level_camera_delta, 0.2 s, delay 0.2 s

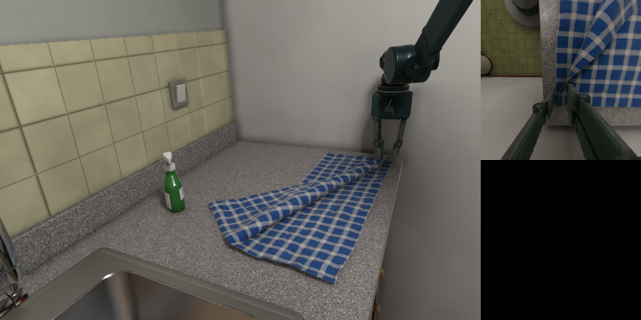R 455 422 1020, 0 100 0, -87 0 49, 30. Camera 454, -3 36 93, 100 8 0

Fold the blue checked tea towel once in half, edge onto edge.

R513501493500500500500
